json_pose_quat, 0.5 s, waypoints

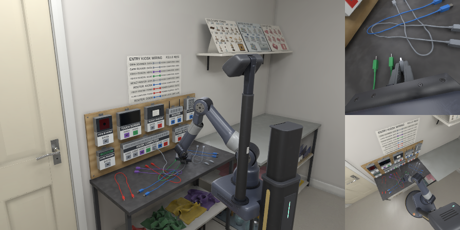R 529 113 16, 50 -48 -72, -70 -71 -1, 11. Base. Camera -864 974 820, 85 -46 -27, -48 -88 0
{"arm": {"position": [0.529, 0.113, 0.016], "rotation": [0.138, 0.857, -0.352, 0.350], "gripper": 0.011}, "base": [0.000, 0.000, 0.000]}

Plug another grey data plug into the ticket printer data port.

{"arm": {"position": [0.474, 0.117, 0.131], "rotation": [0.215, 0.888, -0.241, 0.327], "gripper": 0.000}}
